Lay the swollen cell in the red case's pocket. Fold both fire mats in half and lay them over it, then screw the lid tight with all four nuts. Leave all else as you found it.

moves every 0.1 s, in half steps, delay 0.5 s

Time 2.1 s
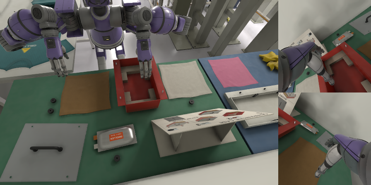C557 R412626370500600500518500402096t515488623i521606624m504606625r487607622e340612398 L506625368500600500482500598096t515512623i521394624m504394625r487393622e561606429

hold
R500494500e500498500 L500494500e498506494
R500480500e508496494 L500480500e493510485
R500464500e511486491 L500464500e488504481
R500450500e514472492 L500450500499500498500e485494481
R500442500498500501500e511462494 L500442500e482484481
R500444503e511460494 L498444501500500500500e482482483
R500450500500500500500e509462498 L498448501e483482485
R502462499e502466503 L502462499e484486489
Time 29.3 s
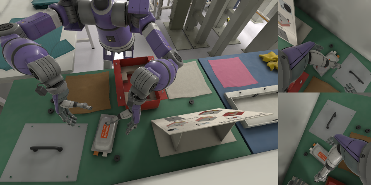C557 R444630303573563474432571480096t515478617i521616618m504616619r488617616e373589372 L481630299419558494444425536084t564470619i528373613m504370619r485379617e541617368

Rt518514505i503508496m500506499r499502499
Rt548546501i507519487m500519495r497510496
Rt555579483i510524481m501528489r494520489
Rt533591464i510520481m501530481r491525482
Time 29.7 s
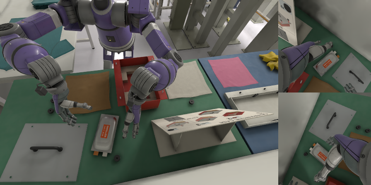C557 R444630303573563474432571480096t515478617i521616618m504616619r488617616e373589372 L481630299419558494444425536050t570415588i534356596m506343598r477353594e541617368

Rt509560470i506511487m501519486r493517485
Rt493528486m501509492r496510489
Rt491511496m501503496
hold
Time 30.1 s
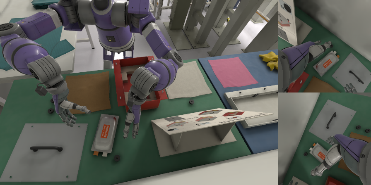C557 R444630303573563474432571480096t539495622i525626613m504625618r487621615e373589372 L481630299419558494444425536048t569413587i534356596m506343598r477352593e541617368

R496500501t497504498i500498503m500497503r500495505 Li500502502m500504505r501504505
R486500501i499492508m500492508r501489512 L496500501i499507507m500510511r501510511
R474500502i499491509m500492508r501489512 L488500501500498500500i499508508m500511512r501511512
R460498503i499490509m500493505r502487511 L477500503i499506505m500513512r501513512
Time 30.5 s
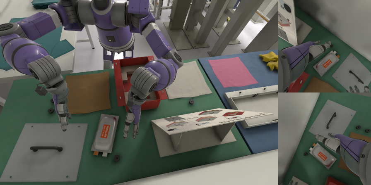C557 R444630303573563474432571480053t573582589i534645595m506656599r478647594e373589372 L481630299419558494444425536048t569413587i534356596m506343598r477352593e541617368

R457498503i499494505m500494504r501495504 L468500502i499505503m500505505r501505505
R468498502i499494505m500496502r500495503 L460500503i500504502m500505504r501505504
R494500499502500499500i500499501m500509491r500498502 L455500504i501492492m500500499r500500499
R528502496t498501499i499496503m500507493r500495504e518490491 L454502506498500501500t498499499i501494495m500504503r500504502
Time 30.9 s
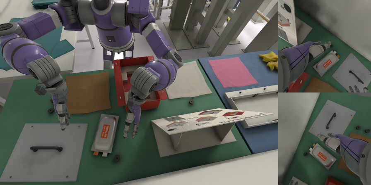C557 R442630303573563474432571480040t569588587i533639602m506646610r478640602e371590373 L480630299419558494444425536041t569413587i533363604m506350606r478359601e541617368

R556508494t497502499i499494504m500503497r501493505e542494475 L456508506t497497499i500500499m500511507r501510507
R581514493500502500500t496503499i499493504m500498500r501493504e558502467 L465516504t495496498i499509505m500518511r502517510
R586532494501502502500t495504498i499493504m500500499r501493504e565512467 L472530504t495496498i499507503m500517509r502517509e489514499
R578538493t495503498i499493504r501493504e560512473 L481536502t503502501i500497496m500492495r499492495
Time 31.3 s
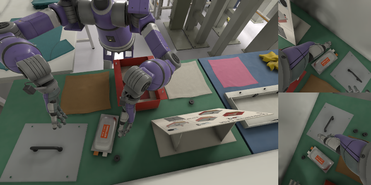C557 R436630304573563474432571480031t569588587i532631608m506636619r479632609e367590376 L474630300419558494444425535032t569413587i532373613m506358614r479367609e538618366

R560554496t504497501i501506496m500503497r499508495 L488552501
R539558498r499510494 L493556501i501495496
R522550498m500503497 L494546499t501501500
R508540501 L497536500
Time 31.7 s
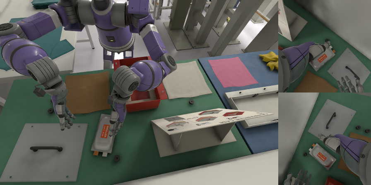C557 R445632303573563475432571481026t566590586i531624613m506637618r480624615e374590372 L466632301418558494444425535022t566410586i531375614m506371622r480379617e533620365

R501526502m500503497 L500524500
R500512500 L501512502
hold
Rm500503497 L500500500
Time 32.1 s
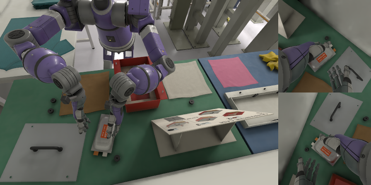C557 R458641302573563474432571481027t567589586i532626611m506636619r480627613e384594367 L463641301418557493444425536029t569412587i531372610m506364617r479371612e533624366

Rm500503497
Rm500504496
Rm500504496
R500504500 L500502500
